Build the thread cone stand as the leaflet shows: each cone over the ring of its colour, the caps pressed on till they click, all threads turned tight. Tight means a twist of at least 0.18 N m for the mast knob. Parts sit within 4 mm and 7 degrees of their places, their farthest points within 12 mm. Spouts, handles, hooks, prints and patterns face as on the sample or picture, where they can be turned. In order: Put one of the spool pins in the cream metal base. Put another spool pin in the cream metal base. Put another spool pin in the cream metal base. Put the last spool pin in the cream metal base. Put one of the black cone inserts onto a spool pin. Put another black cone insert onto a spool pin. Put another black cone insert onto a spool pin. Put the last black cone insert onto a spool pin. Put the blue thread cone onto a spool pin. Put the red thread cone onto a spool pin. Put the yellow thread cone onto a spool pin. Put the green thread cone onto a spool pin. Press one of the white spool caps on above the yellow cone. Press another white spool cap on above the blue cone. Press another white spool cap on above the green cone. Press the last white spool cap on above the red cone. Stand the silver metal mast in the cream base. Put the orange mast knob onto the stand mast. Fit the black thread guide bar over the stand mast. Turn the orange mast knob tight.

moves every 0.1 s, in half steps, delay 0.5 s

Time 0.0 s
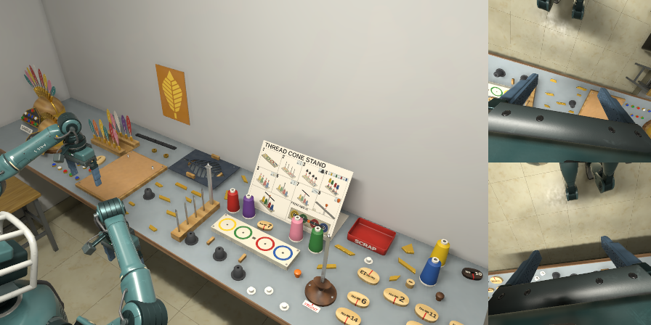C536 R408732445500600500415500552110e440699381 L359710525501600500415501552110e303687486

hold
R500496500 L500496500
R500486500e500486500 L500486500e500486500
R500472500e500472500 L500474500e498470501
R500462500e500460500 L500462500e500460500
R500452500e498456501 L500452500e504460499
R500448500e498456501 L500448500e507460499
R500452500e498458501 L500454500e503460500
R500460500e500460500 L500458500e501460502
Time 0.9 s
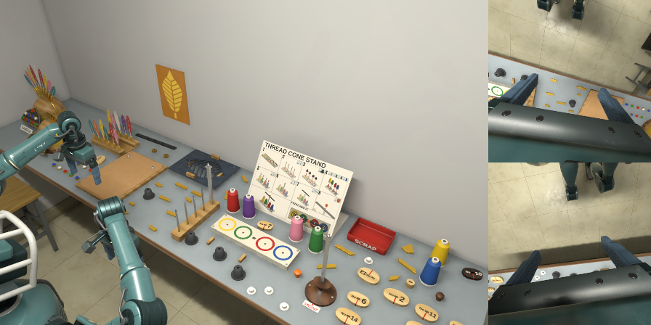C536 R408728445500600500415500552110e440696381 L359707525501600500415501552110e303684486

R500460500e500458500 L500460500e500460500
R500460500e500458500 L500458500e500460500
R500460500e500460500 L500458500e500458500
R500460500e500458500 L500460500e500458500
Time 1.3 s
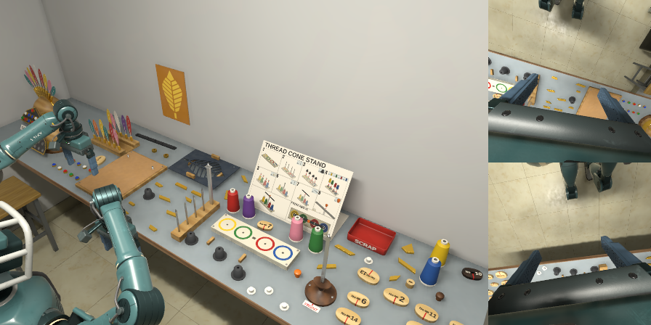C536 R408718445500600500415500552110e439687381 L359697525501600500415501552110e304675486

R500462500e500460500 L500462500e497458500
R500460500e500460500 L500460500e497458500
R500460500e500460500 L500460500e500458500
R500460500e500460500 L500460500e500458500
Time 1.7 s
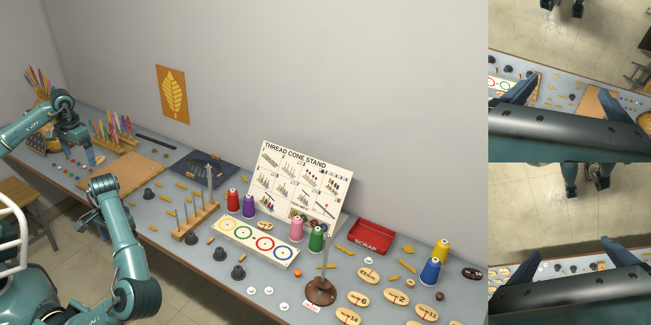C536 R408709446501600500415500552110e439678381 L359687525501600500415501552110e304666486

R500464500e502460499 L500464500e497458500
R500474500e503464498 L500474500e490458500
R500486500e503478498 L500486500e493474501
hold
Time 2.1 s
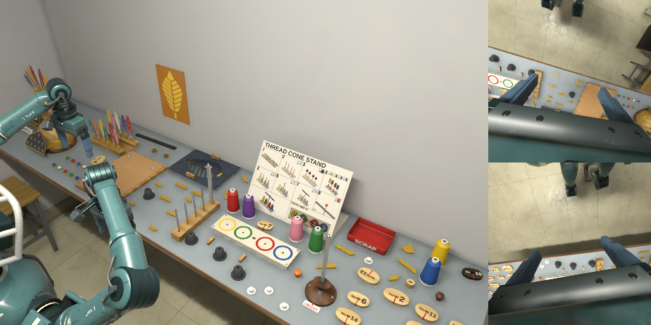C536 R408700446500600500415500552110e439669381 L359679525501600500415501552110e304657486

hold
hold
hold
B501500500
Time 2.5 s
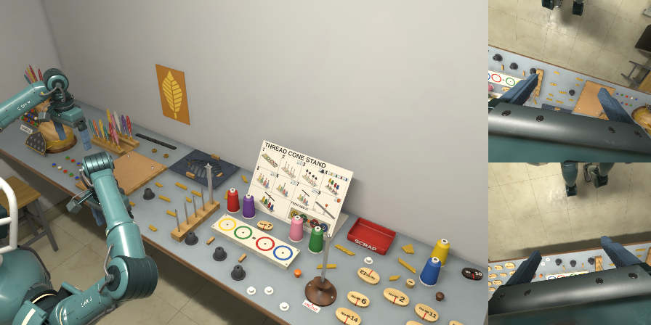C536 R408695445500600500415500552110e440662381 L359673525501600500415501552110e303649486

B506497499
B516493498
B526489496
B536485495
B544481494
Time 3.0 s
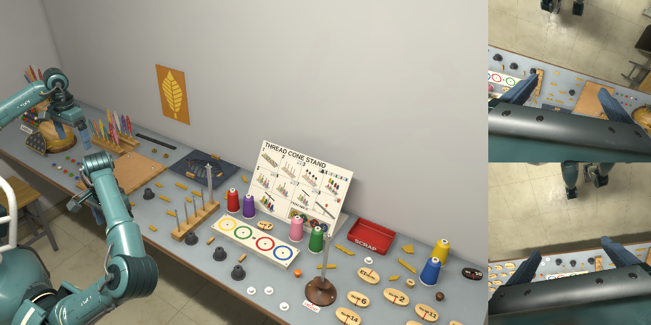C536 R408695445500600500415500552110e440662381 L359673525501600500415501552110e303650486

B550478494
B555476493
B560474492
B562473491
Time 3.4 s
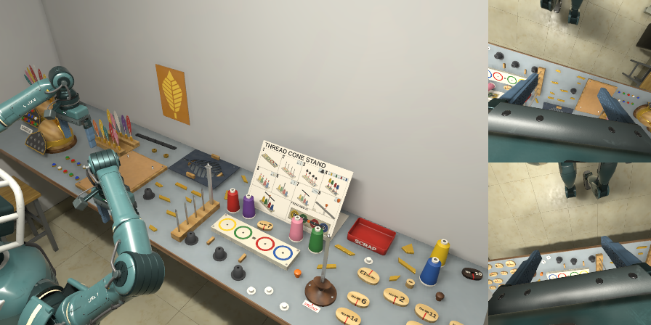C536 R415695450501600500415500553110e448662386 L367673530501600500415501553110e312649493

B562473491
B560473492
B557474492
B553477493
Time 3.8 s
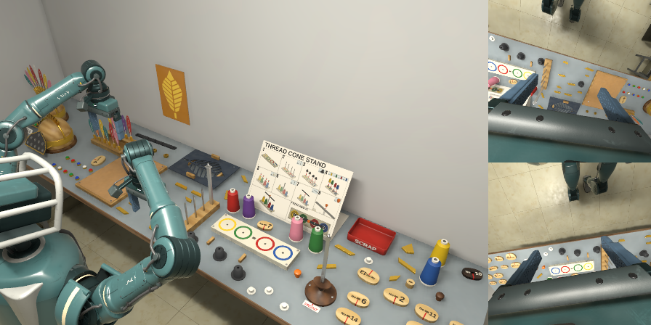C536 R436695462501600500416500555110e469662398 L389673543501600500416501555110e335649508

L500500500 B547480493
B540483494
B532486496
B523490497
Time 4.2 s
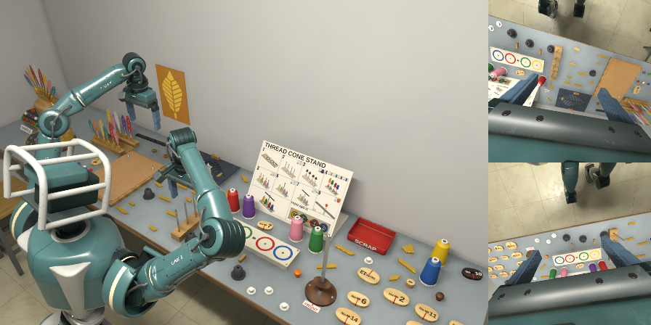C536 R461695475500600500418500557110e492662410 L417673558501600500418501557110e362650523

B512495498
hold
hold
hold
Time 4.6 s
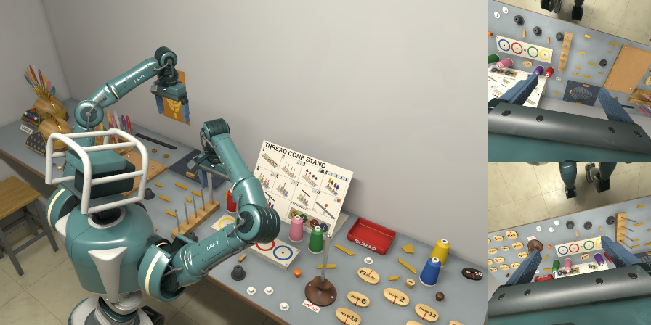C536 R480695485500600500419500558110e508662418 L437673568501600500419501558110e380650534

hold
hold
hold
hold
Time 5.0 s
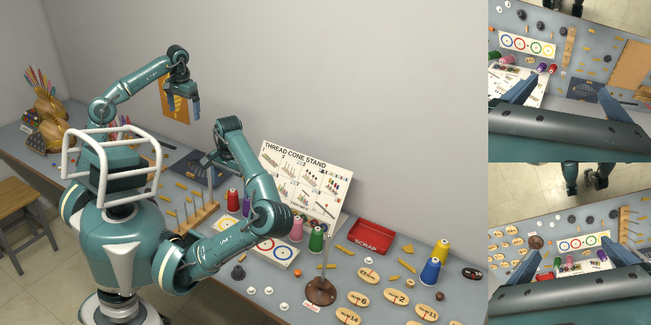C536 R484695487500600500419500559110e511662420 L442673570501600500419501559110e383650536

E502507
E509529
E518556
E523575
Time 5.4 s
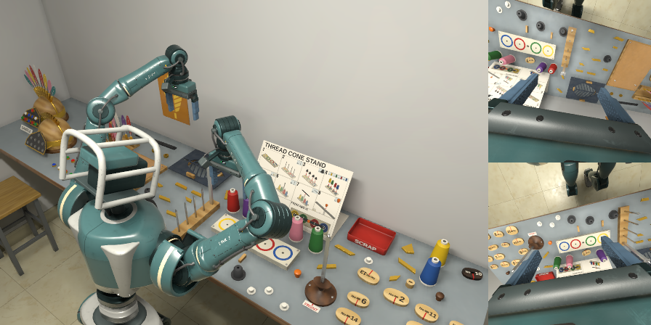C536 R484695487500600500419500559110e511662420 L442673570501600500419501559110e383650536

E522572
E515548
hold
hold
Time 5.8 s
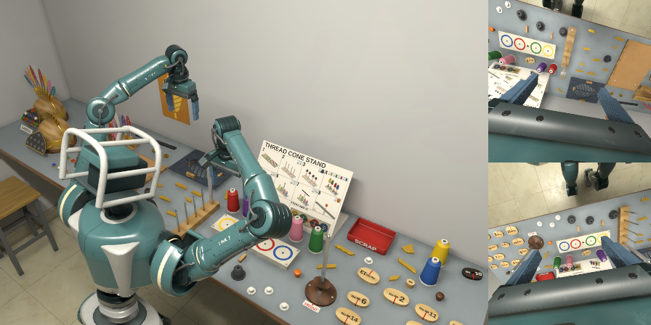C536 R484695487500600500419500559110e511662420 L442673570501600500419501559110e383650536

hold
hold
hold
hold
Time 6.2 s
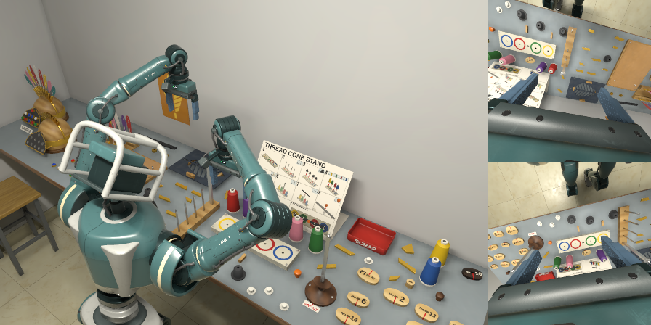C536 R484695487500600500419500559110e511662420 L442673570501600500419501559110e383650536

R488516514500496500460
R471534528500492500460
R453552547500486500460
R442564560500482500460e488482561
R437574566500480500460e481480576
R434578568500478500460e479484587
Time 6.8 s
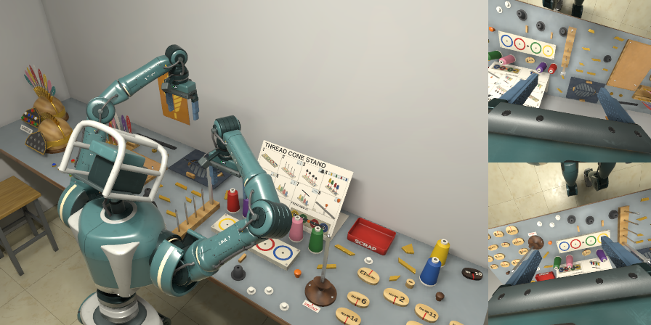C536 R484695487500600500419500559110e511662421 L442673570501600500419501559110e383650536

R433578571501476502460e478492595
R433578571503476500460e473498599
R433578571503476500500e468506602
R432578570500474500500e462514604
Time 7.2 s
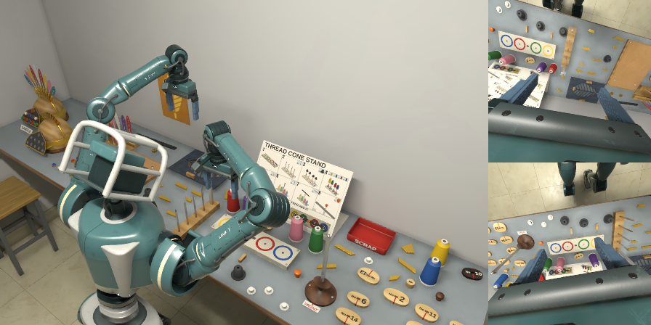C536 R474707498501600500413501549079e508659434 L442673570501600500419501559110e383650536

R432578570500474500500e457520603
R433578571503476500500e454528600
R433578571503476500500e450536598
R433578571501478502500e445544595
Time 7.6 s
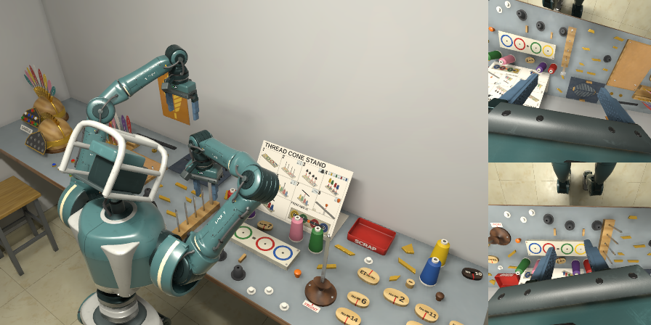C536 R459724512501600500406501533043e503658455 L442673570501600500419501559110e383650536

R436576569500480500500e443548584
R441570565502480499500
R453554551503484500500
R469538535503490500500
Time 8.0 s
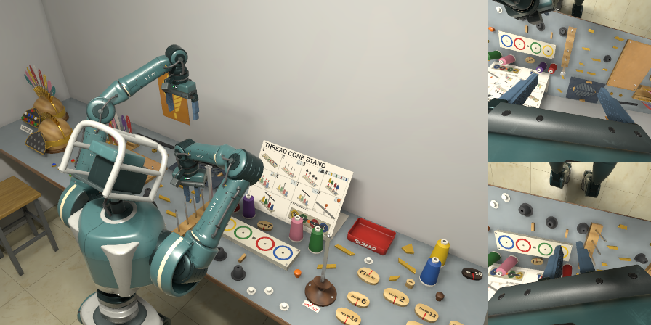C536 R445741527501600500401501515025e493664477 L442673570501600500419501559110e383650536

R486520518
hold
hold
hold
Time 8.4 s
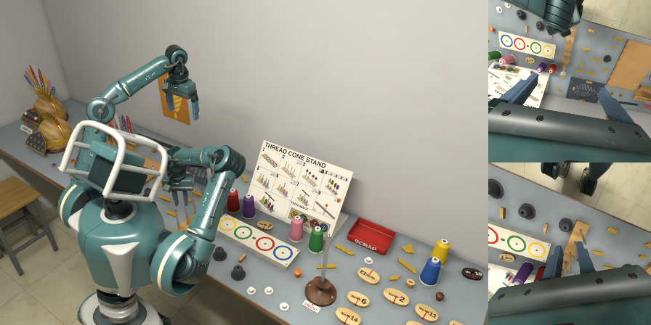C536 R431756540501600499400501500025e481674493 L442673570501600500419501559110e383650536

R491508501
R484520502
R488536501
R497548500
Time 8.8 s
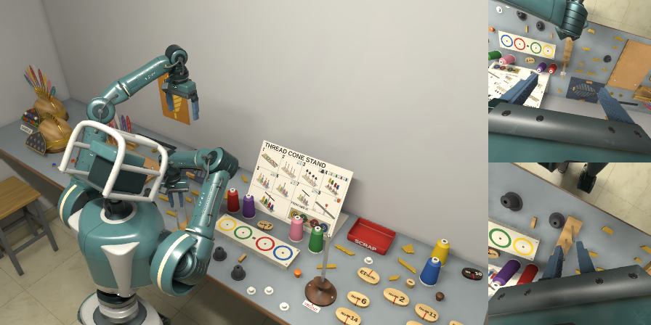C536 R428760543500600500400500497025e479676495 L442673570501600500419501559110e383650536

R502552499e492518513
R500546500
R500528500
hold
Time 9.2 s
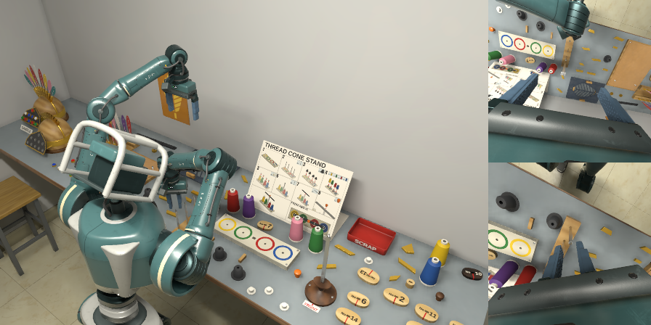C536 R426764544500600501400500497025e477678497 L442673570501600500419501559110e383650536

hold
R500500500500500500475
hold
hold
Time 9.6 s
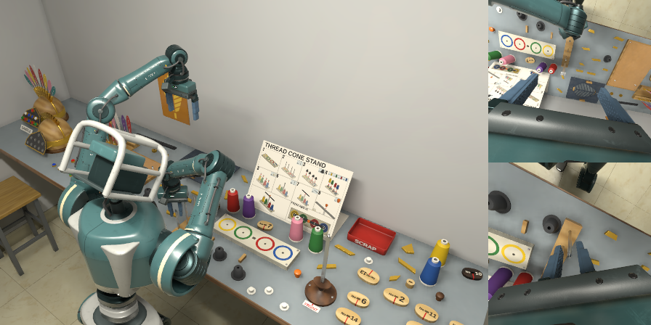C536 R426773544500600500400500498025e476682500 L442673570501600500419501559110e383650536

hold
hold
hold
hold
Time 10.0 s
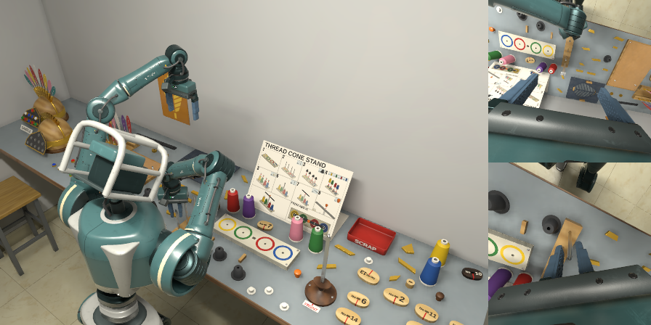C536 R426773544500600501400500498009e476682500 L442673570501600500419501559110e383649536

hold
R500478500
R502456499 L500504500500500500460
R506448498 L498524494500500500460e478500511
R517454493 L495550489500500500460e457504526
R543464481 L491580487500500500460e441514541
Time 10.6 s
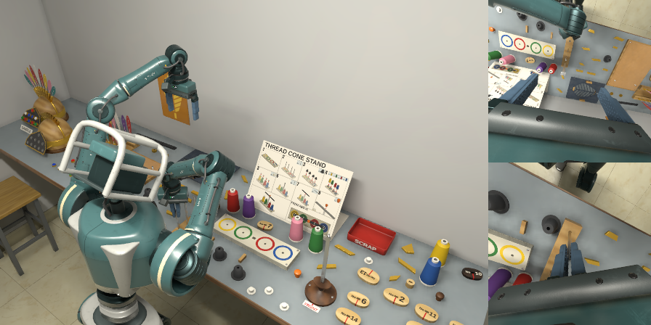C536 R426773544500600501400500498007e476682500 L442673570501600500419501559110e383650536

R573474471 L490602483500500500460e437526556
R599484462498502501500 L491614477500500500460e442540567
R612492460498506501500 L489618475500500500460e454540556
R616498462499508498500 L488620477500500500463e466530538
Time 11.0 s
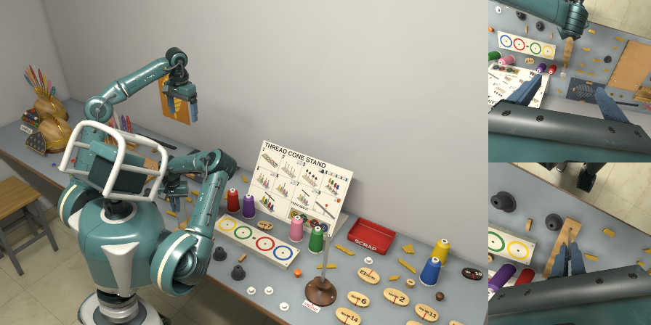C536 R428764543500600501400500497007e479678496 L441679569501600500419501559088e378650538

R616500462499508498500 L488620477e476524525
R617502464500510500500e568500430 L488620477e485522523
R620506464500510500500e564506428 L488622477
R618508465499510498500e568526430 L488620477e497540537
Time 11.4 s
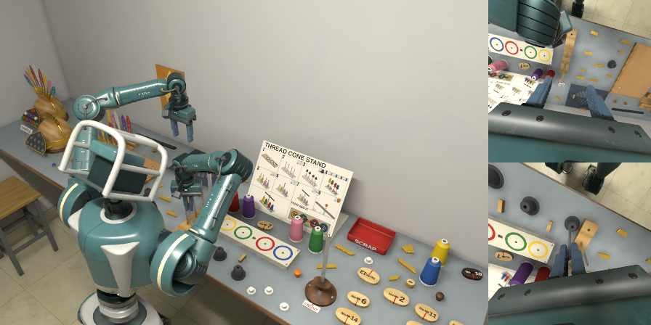C536 R447760536500600501400500499007e494673485 L439702565501600500419500558052e366657551

R618510465499512498500e570544429 L486620478
R618512468497512500500e567554429 L489614478e510548537
R618512468500510500500e558558430 L490606480e513550538
R616514469500510500500e546554431 L493584483
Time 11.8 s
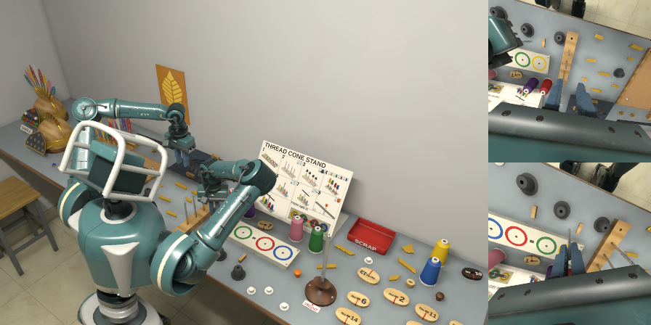C536 R472760529500600501400500506007e509673470 L437728560500600500419500558024e363662556

R618514471499510498500e534544438 L493558488
R612514470499510498500e527544446 L495528494
R603514472500508500500e521540455
R582514477500506500500
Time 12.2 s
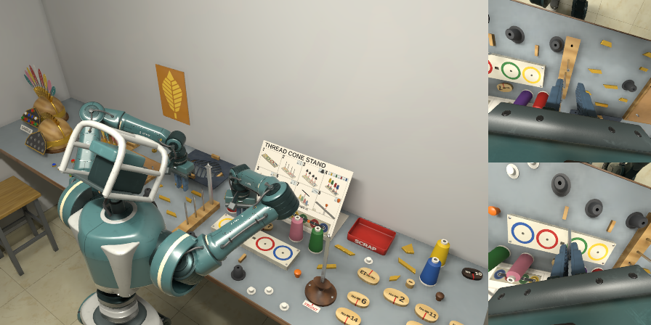C536 R498762522500600501401500514007e524684454 L434753555500600500419500558024e365672564

R558510485499504498500 L500500500
R529504492
hold
hold
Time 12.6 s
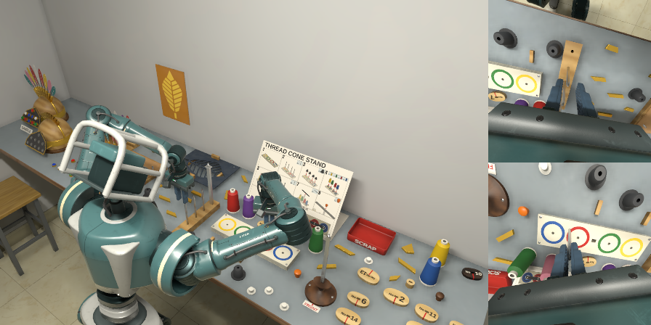C536 R522765516500600501402499521007e530694442 L433761554500600500419500558024e367675566

R498500501
hold
hold
R500496507
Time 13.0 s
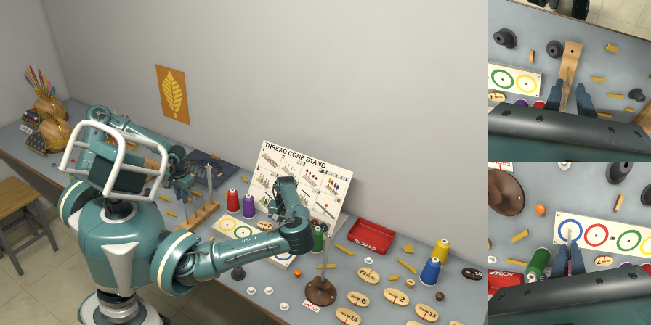C536 R530767514500600500403500523007e531696440 L433761554500600500419500558024e367675566

R502494513
R501498512
R501504504
R500510500
R499514498
R499516498
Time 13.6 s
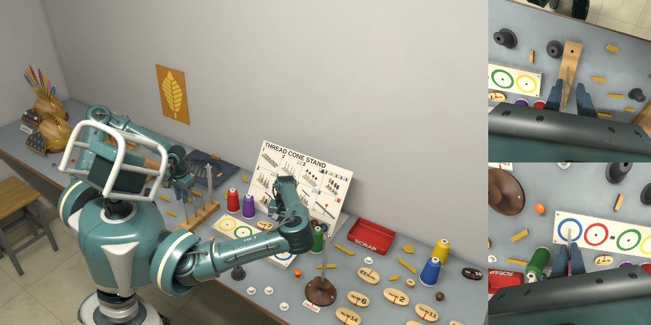C536 R530766515500600500403500523007e531696441 L433761554500600500419500558024e367675566

R500514500
R500510500
R500508500
hold
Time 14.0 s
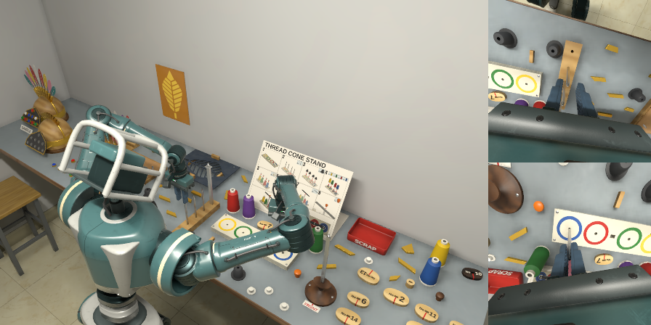C536 R530768516500600500403500523007e531697442 L433761554500600500419500558024e367675566

hold
R502516499501502502500 L509506509
R502526499 L515514514
R502532499501500502500 L513530511e512526513
R502534499 L505546504e510540520
R500526497501500502500 L501550502
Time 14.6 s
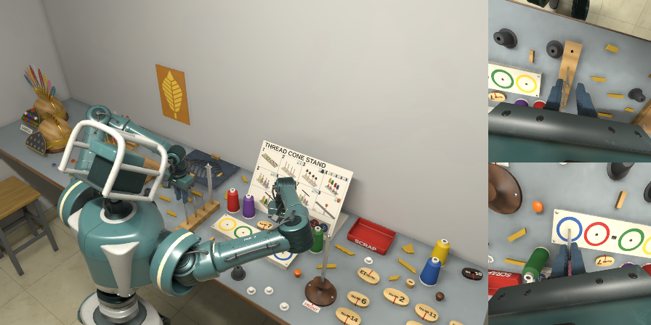C536 R530769516501600500403501523007e531697442 L433761553500600500419500558024e367675566

R500516497501500502500 L503546500
L503528500500502500500
L503510500
hold
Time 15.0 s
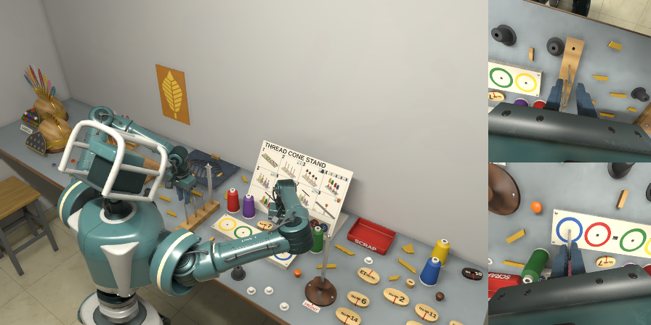C536 R530772516500600501403500524007e531699442 L435765555500600500419500558024e369680569

L500500500500500500475
hold
hold
hold
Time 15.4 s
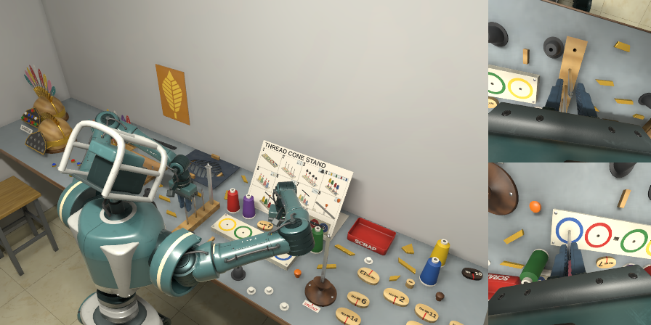C536 R530773516500600502403499524007e531699441 L435773555500600500419500559024e371683570

hold
hold
hold
hold
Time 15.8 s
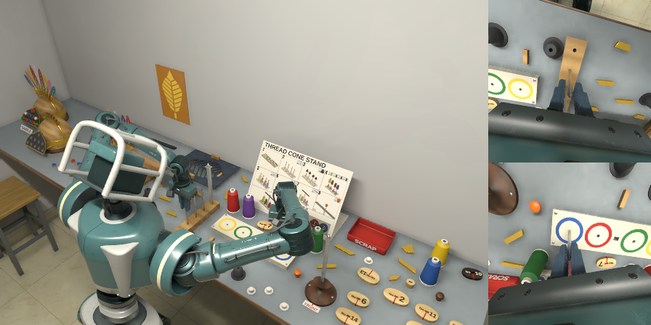C536 R530773516500600502403500523007e531699441 L435773555500600500419500559008e371683570

R500508500500500500510 L501478502
R500502500500500500511 L503456500
R500496500 L508452497
R499490498501500502504 L519460491
R500472500e498486497 L548468485
R501452502500500500503e495474496 L581476475
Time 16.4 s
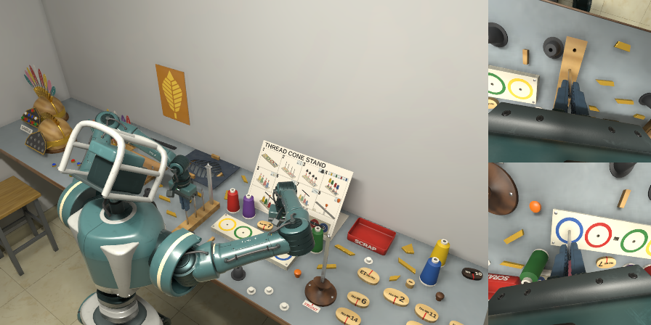C536 R530773515500600501403500524012e531699441 L435772555500600500419500559007e370683570

R501446502 L607486474
R499452506500502500500 L622496477e612514470
R501460519497504500500 L629506480e616524462
R498468528497506500500 L631512479e614534456
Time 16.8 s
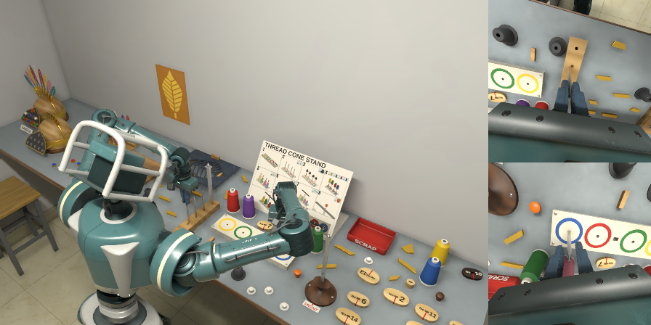C536 R530771515499600502403499523022e531698441 L440763554500600500419500559007e373679568

R498482521 L625516478
R500494507500502500500 L617518477
L592518480
L564514486
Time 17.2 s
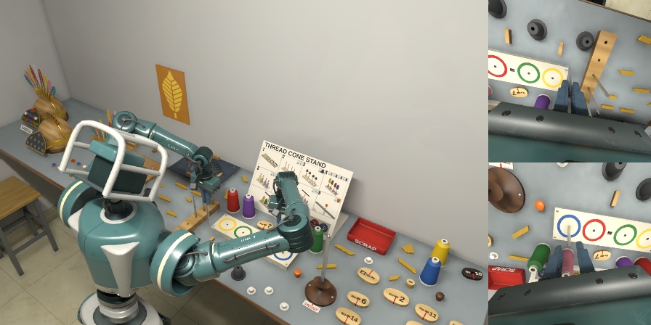C536 R530760517500600501403500525025e530694442 L465761549499600500419500559007e396682562

L532508494
hold
hold
hold
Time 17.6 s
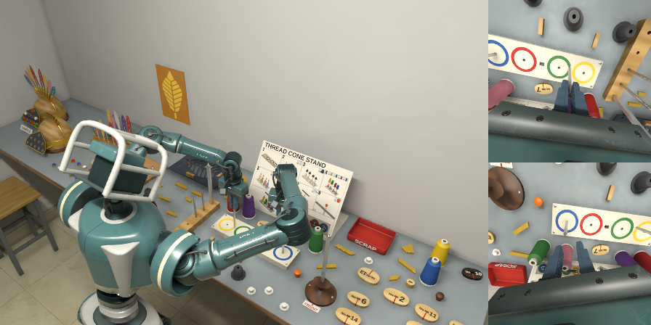C536 R530758520500600501404500527025e529693444 L489765544499600500419500559007e417692551

hold
hold
L500504500502500499500
L498510501503500498500
